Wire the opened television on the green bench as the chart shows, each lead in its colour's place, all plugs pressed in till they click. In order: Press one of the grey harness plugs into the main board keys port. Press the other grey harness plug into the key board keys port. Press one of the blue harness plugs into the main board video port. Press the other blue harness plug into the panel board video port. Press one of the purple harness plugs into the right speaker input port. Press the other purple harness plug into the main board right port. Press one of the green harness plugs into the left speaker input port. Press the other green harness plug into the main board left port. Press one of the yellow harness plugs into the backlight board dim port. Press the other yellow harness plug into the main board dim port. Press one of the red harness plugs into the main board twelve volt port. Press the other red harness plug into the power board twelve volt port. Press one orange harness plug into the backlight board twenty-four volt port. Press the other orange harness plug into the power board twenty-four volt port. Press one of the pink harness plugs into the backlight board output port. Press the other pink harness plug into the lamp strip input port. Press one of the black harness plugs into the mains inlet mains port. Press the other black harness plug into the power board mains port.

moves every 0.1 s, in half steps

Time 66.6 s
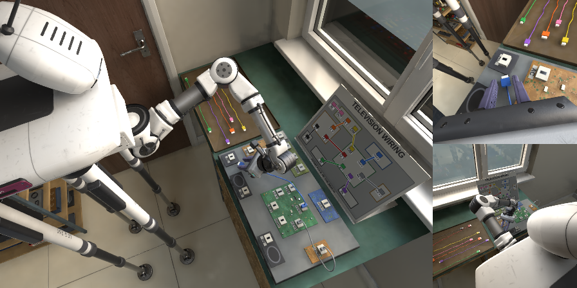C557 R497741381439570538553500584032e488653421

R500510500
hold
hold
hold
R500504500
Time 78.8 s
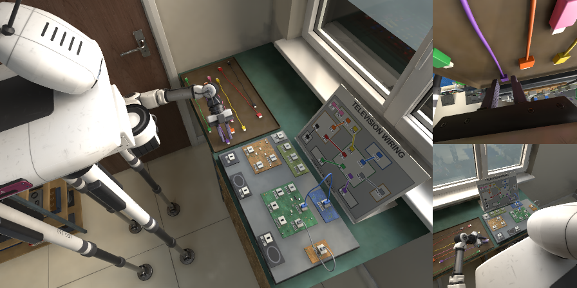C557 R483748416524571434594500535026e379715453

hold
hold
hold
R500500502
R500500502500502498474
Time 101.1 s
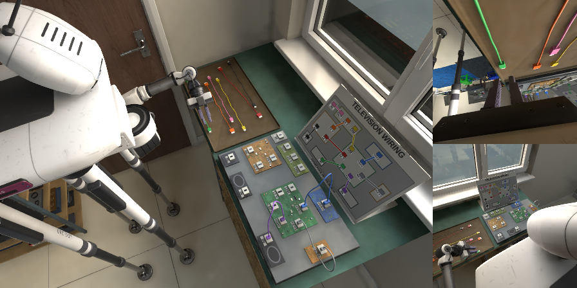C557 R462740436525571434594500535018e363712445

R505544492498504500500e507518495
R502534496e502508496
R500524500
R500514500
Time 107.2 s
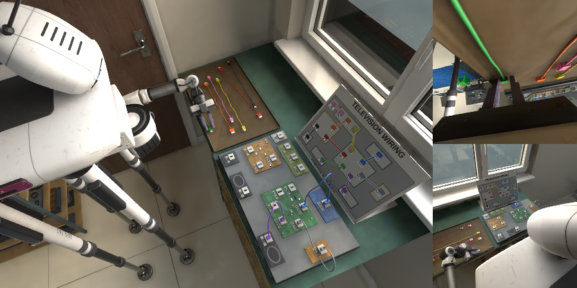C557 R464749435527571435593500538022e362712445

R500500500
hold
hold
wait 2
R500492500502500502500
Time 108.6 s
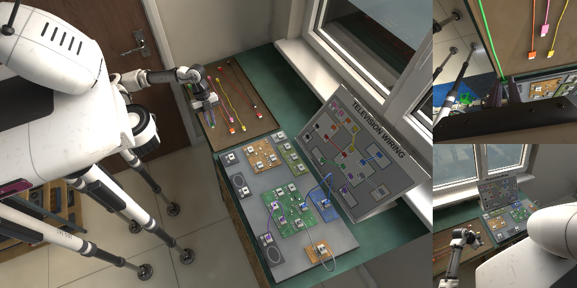C557 R469727424515592463593500537014e371687457

R534464429535500513500e604402547
R537478423535500513500e633396540
R537490421535502513500e658398526
R537498417535502513500e682404506
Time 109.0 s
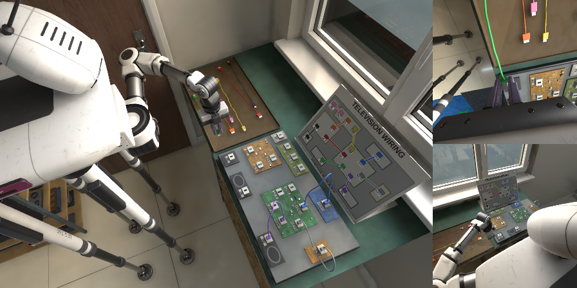C557 R476722407505599489593500536014e400665466

R537500417535500513500e696408481
R537500417535500513500e701414452
R540500415535500513500e705450432
R540500415535500513500e698484413
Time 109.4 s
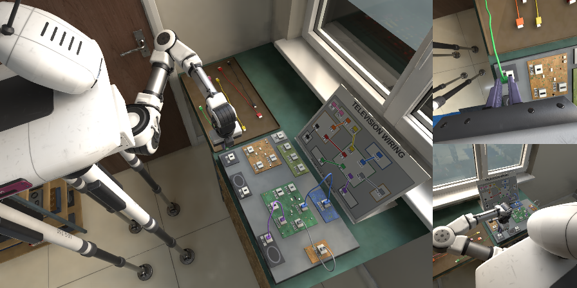C557 R484722389494599516593500536014e443648457

R538500415535500513500e678486391
R538502415537500513500e658482369
R538504415537502513500e637488358
R537510417535502513500e615504356
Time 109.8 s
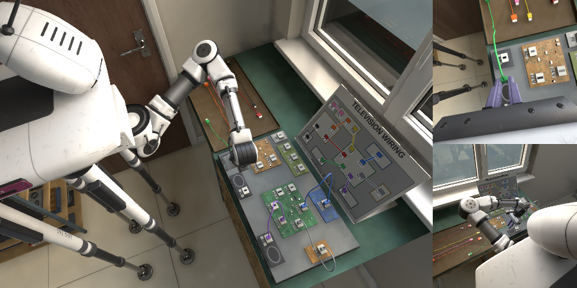C557 R493723371484589542593500536014e479645430

R535516419535502513500e593506352
R531524426533502513500e573516360
R528526436529500511500e555530380
R520522454520500506500e536532415
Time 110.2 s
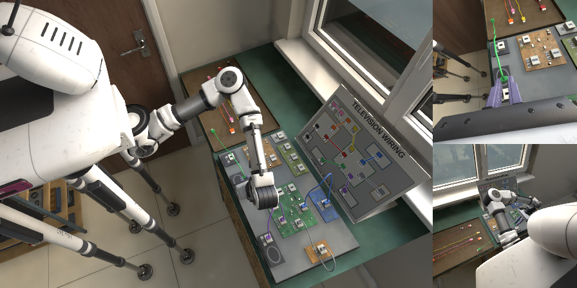C557 R500727356476574563593501536014e495650400

R513516471512502503500e521524446
R505508486506502503500e508510475
Re503504490
hold
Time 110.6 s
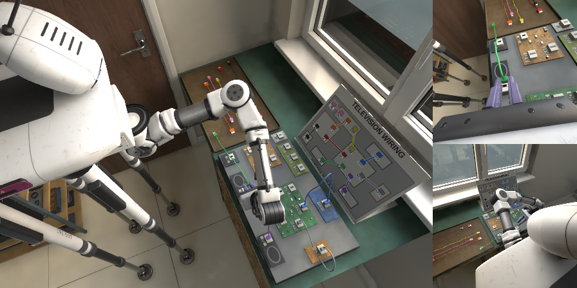C557 R502729352475569567594500535014e498653393

hold
hold
R494516497
R490532495498498502500e503506490
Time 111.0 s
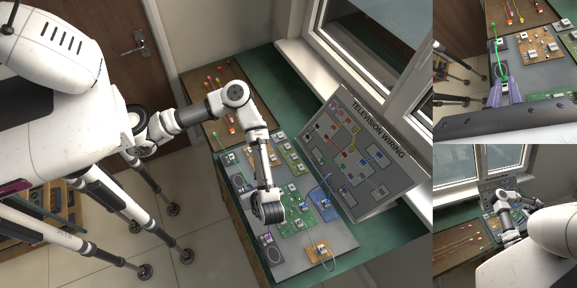C557 R501731352475570567594500535014e498654393

R490532495e501496486
R496524498498500500500e499490488
R498516500
R498512500
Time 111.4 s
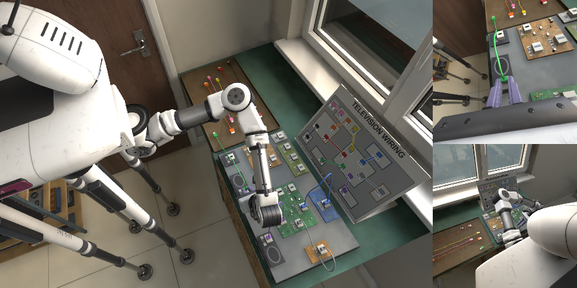C557 R500736351474570566594501535014e499653390

R496510500
R494510497
R502510502
R508512505
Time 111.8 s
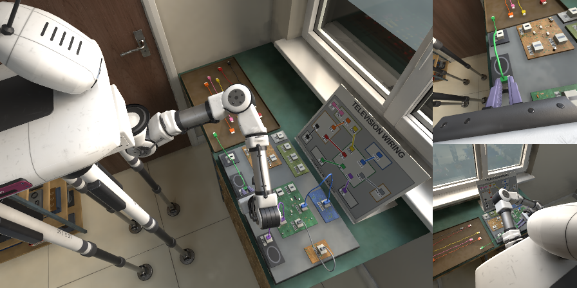C557 R500737351475570567594501535014e499654390

R506514505
R500512502
R498512500
hold
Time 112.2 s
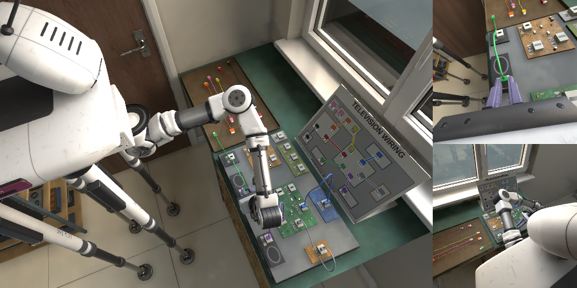C557 R500738351474570567594501535014e499654390

hold
R500510502
R500512502
R500514502
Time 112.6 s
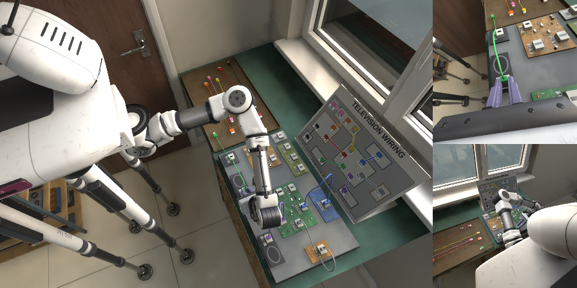C557 R500738351474570567594501535014e499655390

R500518500
hold
hold
R500518502
R500514502
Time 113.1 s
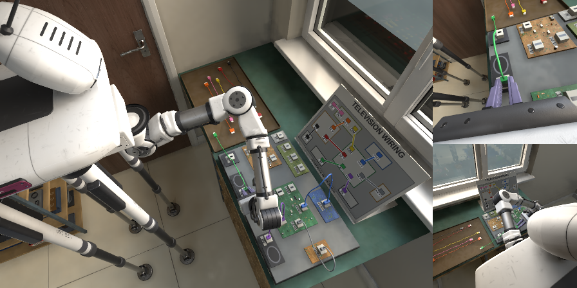C557 R500738351474569568594501535014e500655389

R500508502
R500504500496498500513
hold
hold
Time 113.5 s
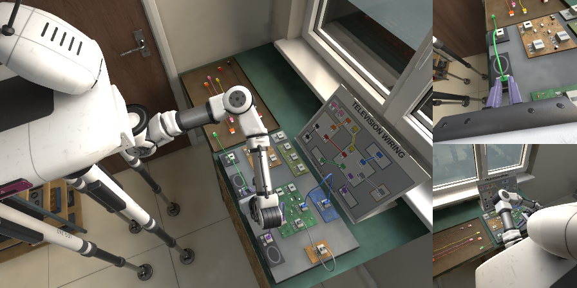C557 R500738351473570567593501536014e499655390

hold
R500502502
hold
hold
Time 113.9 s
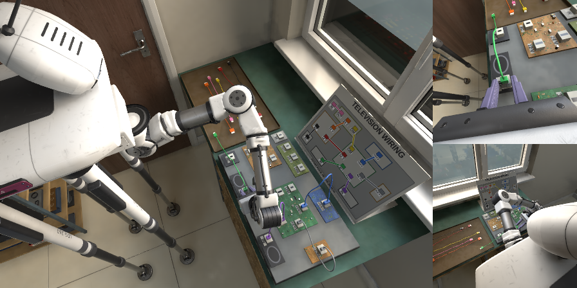C557 R500739351473570566593501536027e499655390

hold
R498500504
R497498510500502498500
R497498512e495488506
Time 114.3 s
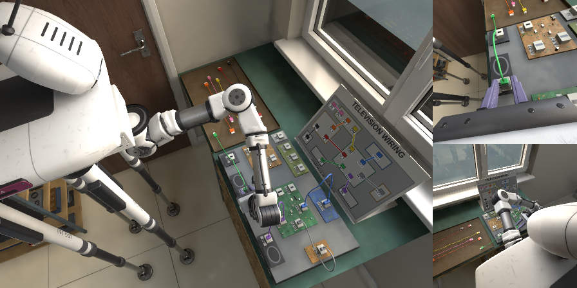C557 R499738352475570566594501535027e499655391

R495498510
R497498506
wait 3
R500500500500500500473
hold
hold
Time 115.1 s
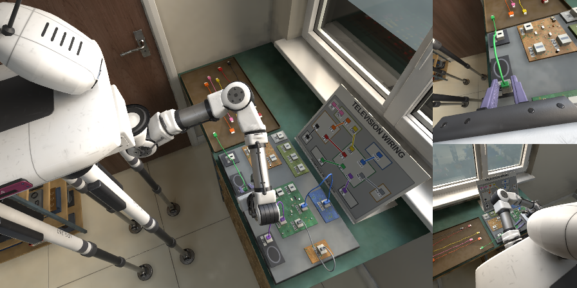C557 R499738353475570566594501535027e498653392

hold
hold
hold
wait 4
R500504502498500500500
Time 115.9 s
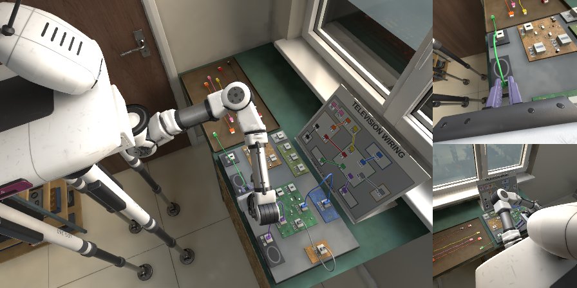C557 R499738353475570566594501535014e498653392

R500508502
R500512500504500500500
R500516500506500503500
R500520502494500499500
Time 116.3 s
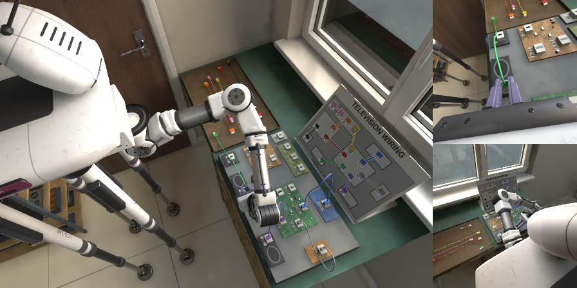C557 R499738353474569568594501535014e499654391

R498524502482500494500
R498526502488500495500
R498524502502500500500
R498524502
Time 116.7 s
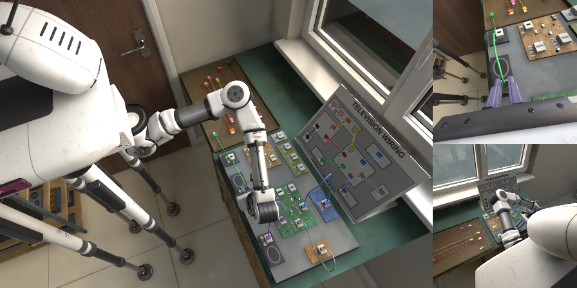C557 R499739353476571566594500535014e499654393

hold
hold
R500512502
R500504502496500500513e498492504
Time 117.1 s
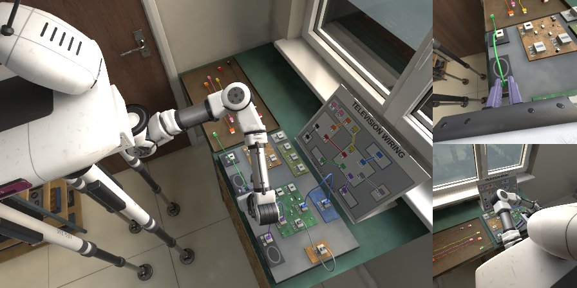C557 R499739353475571566594500535014e499654392

hold
hold
R500502500
hold
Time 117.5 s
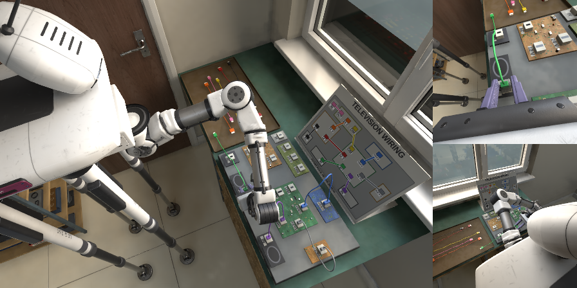C557 R499739353475572565594500535027e498653393

R498502500
hold
hold
hold
R500490498
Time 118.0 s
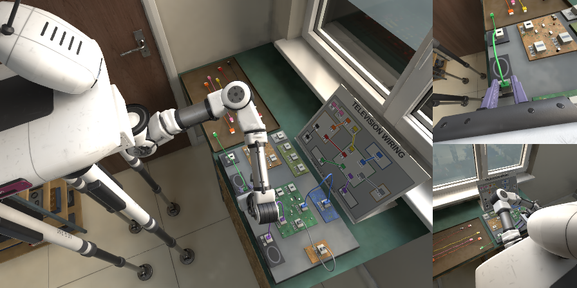C557 R499739354475572565594500535027e498653393

R500478498
R500462500
R499450506
R494444526e478458526
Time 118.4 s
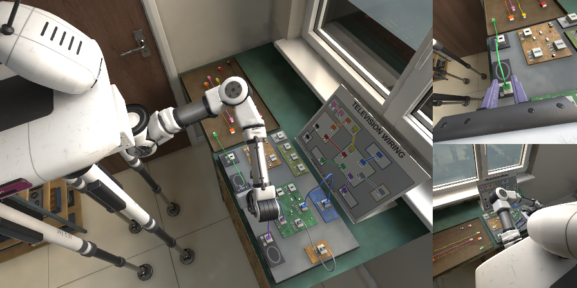C557 R499731354476572565594500535027e497649395

R486448547e470452542
R478460570502498502500e465456559
R472474586e458462571
R471486596502500500500e456484586
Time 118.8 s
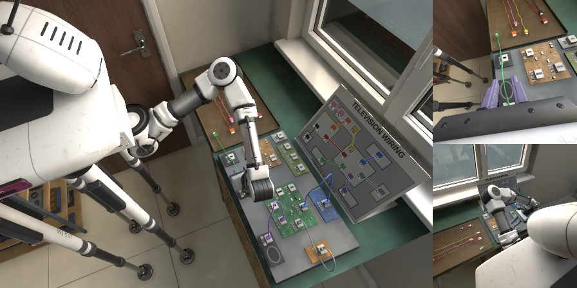C557 R494722368475571565593501536027e489639407

R471490598e455504596
R469496598e448498590
R469500598e439486577
R469502596502500500500e435488573
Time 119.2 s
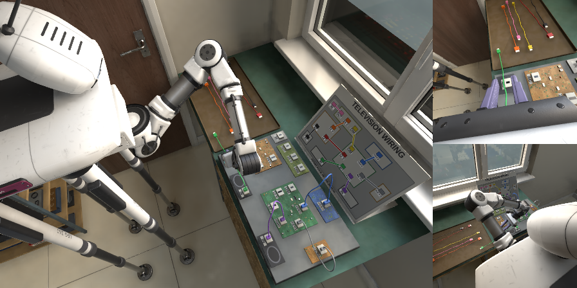C557 R488721389475571566594500535027e477638427

R472508594e436516583
R474526588502498500500e445532575
R475542580e453526558
R478552566e466522539
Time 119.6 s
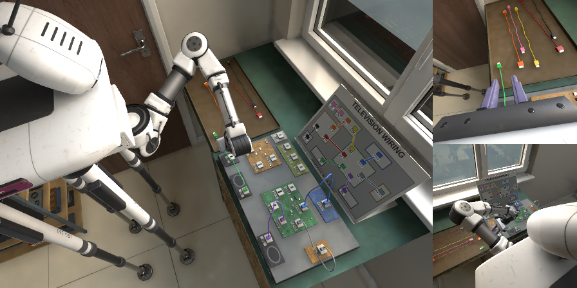C557 R482727408475571566593500536027e464642442

R483554555
R488544541
R492530527502500500500
R495514512
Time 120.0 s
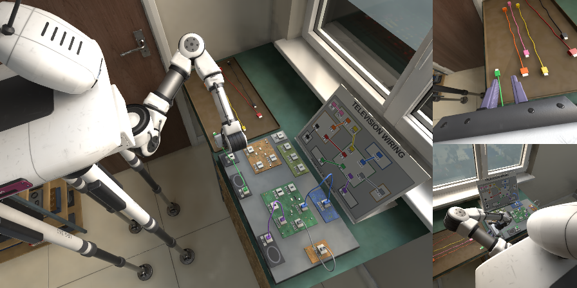C557 R479736418474570566593500536027e460646447

R500504502
hold
hold
R493506505
R485514511
